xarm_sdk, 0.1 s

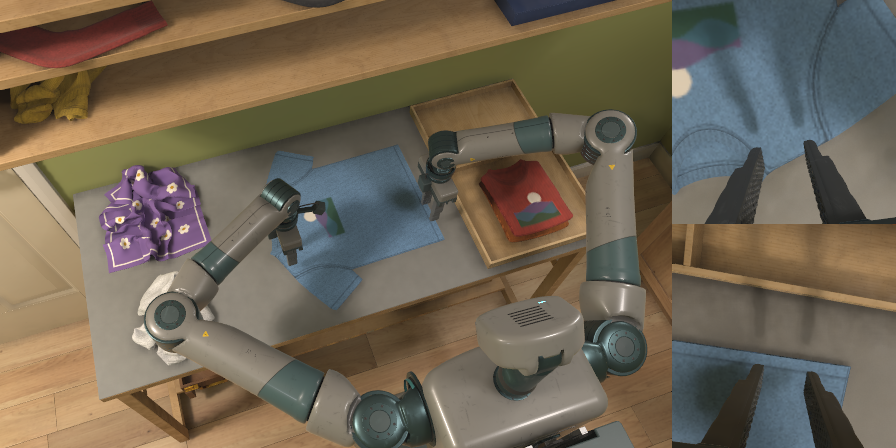R 584 -104 849, 0 -1 -100, -100 -3 0, 42. L 573 287 849, 0 0 -100, -100 -3 0, 42. Base. Camera -106 368 2191, 47 -14 -87, -30 -95 -1
right.set_servo_cartesian([584.1, -103.7, 848.6, 179.9, -0.3, -88.1])
right.set_gripper_position(281)
left.set_servo_cartesian([572.7, 286.8, 848.7, 179.9, 0.1, -88.4])
left.set_gripper_position(277)
base.move(0.0, 0.0, 0.0)

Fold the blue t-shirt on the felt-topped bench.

right.set_servo_cartesian([584.2, -103.8, 846.7, 179.9, -0.3, -88.1])
left.set_servo_cartesian([572.8, 286.8, 846.5, 179.9, 0.1, -88.4])
base.move(0.0, -0.2, 0.0)
